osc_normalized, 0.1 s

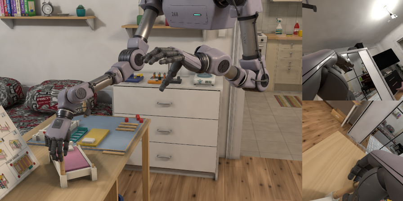R 615 -125 132, 4 -3 -100, 81 59 1, 30, tips 15 25 124, 22 69 125, 5 69 125, -11 40 66, -27 37 59. L 476 232 478, 80 -27 -54, -56 -1 -83, 96, tips 15 12 123, 26 -105 124, 5 -106 125, -16 -106 122, -40 -102 103. Base. Camera 1130 936 679, -65 -71 -28, -74 67 0

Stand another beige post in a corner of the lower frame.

[0.006, -0.001, 0.068, 0.000, 0.000, 0.000, 0.38, 0.000, 0.000, 0.000, 0.000, 0.000, 0.000, 0.000, 0.000, 0.000, 0.000, 0.000, 0.000, 0.000, 0.000, 0.000, 0.000, 0.000, 0.000, 0.000, 0.000, 0.000, -1.00, 0.000, 0.000, 0.000, 0.000, 0.000, 0.000, 0.000, 0.000, 0.000, 0.000, 0.000, 0.000, 0.000, 0.000, 0.000, 0.000, 0.000, 0.000]
